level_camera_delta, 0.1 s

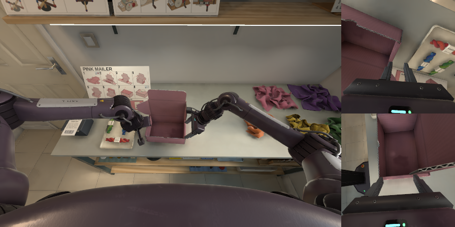R 93 622 334, -46 89 4, 8 0 100, 84. L -156 595 348, -2 89 46, -98 8 -20, 31. Base. Head 0 54. Camera 1562, 0 81 58, 100 0 0

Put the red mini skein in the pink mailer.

R501511500500500498499 L475491495493477494509 B500500500
